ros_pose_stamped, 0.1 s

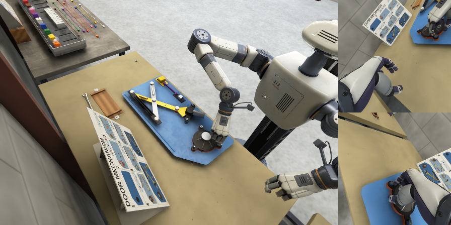R 429 2 59, 1 0 -100, 66 75 0, 17, tips 15 26 125, 14 74 126, 6 43 74, -10 40 66, -22 39 59. L 422 299 162, 0 -1 -100, -91 42 0, 47, tips 15 -16 124, 24 -78 125, 6 -78 125, -10 -41 66, -21 -39 60. Base. Camera 901 301 826, -32 -55 -77, -89 44 6
right_pose: {position: {x: 0.4292, y: 0.0022, z: 0.0592}, orientation: {x: 0.352, y: 0.936, z: 0.000, w: 0.003}}
right_gripper: {position: 0.0174}
right_thumb: {thumb_x: 0.0153, thumb_y: 0.0262, thumb_z: 0.1247}
right_index: {index_x: 0.0142, index_y: 0.0741, index_z: 0.1262}
right_middle: {middle_x: 0.0063, middle_y: 0.0432, middle_z: 0.0741}
right_ring: {ring_x: -0.0100, ring_y: 0.0400, ring_z: 0.0660}
right_little: {little_x: -0.0217, little_y: 0.0392, little_z: 0.0592}
left_pose: {position: {x: 0.4221, y: 0.2994, z: 0.1618}, orientation: {x: 0.536, y: -0.844, z: 0.003, w: 0.002}}
left_gripper: {position: 0.0465}
left_thumb: {thumb_x: 0.0153, thumb_y: -0.0161, thumb_z: 0.1244}
left_index: {index_x: 0.0239, index_y: -0.0776, index_z: 0.1253}
left_middle: {middle_x: 0.0063, middle_y: -0.0776, middle_z: 0.1253}
left_ring: {ring_x: -0.0098, ring_y: -0.0406, ring_z: 0.0658}
left_little: {little_x: -0.0211, little_y: -0.0388, little_z: 0.0600}
base: {forward: 0.0000, left: 0.0000, turn_left: 0.000}

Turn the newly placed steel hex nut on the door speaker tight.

right_pose: {position: {x: 0.4257, y: -0.0015, z: 0.0582}, orientation: {x: 0.353, y: 0.936, z: -0.001, w: 0.002}}
right_gripper: {position: 0.0118}
right_thumb: {thumb_x: 0.0153, thumb_y: 0.0263, thumb_z: 0.1247}
right_index: {index_x: 0.0152, index_y: 0.0621, index_z: 0.1242}
right_middle: {middle_x: 0.0062, middle_y: 0.0432, middle_z: 0.0743}
right_ring: {ring_x: -0.0100, ring_y: 0.0401, ring_z: 0.0656}
right_little: {little_x: -0.0210, little_y: 0.0390, little_z: 0.0584}
left_pose: {position: {x: 0.4213, y: 0.2990, z: 0.1622}, orientation: {x: 0.536, y: -0.844, z: 0.002, w: 0.002}}
left_gripper: {position: 0.0463}
left_thumb: {thumb_x: 0.0154, thumb_y: -0.0162, thumb_z: 0.1244}
left_index: {index_x: 0.0239, index_y: -0.0775, index_z: 0.1253}
left_middle: {middle_x: 0.0064, middle_y: -0.0775, middle_z: 0.1253}
left_ring: {ring_x: -0.0098, ring_y: -0.0407, ring_z: 0.0658}
left_little: {little_x: -0.0209, little_y: -0.0387, little_z: 0.0600}
base: {forward: 0.0000, left: 0.0001, turn_left: 0.000}
